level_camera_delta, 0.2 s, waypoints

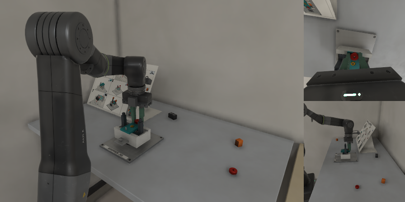R -58 391 769, 0 100 1, 91 0 -42, 24. Base. Camera 1284, 0 37 93, 100 0 0

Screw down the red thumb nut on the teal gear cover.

R499500499500554501489 B500500500
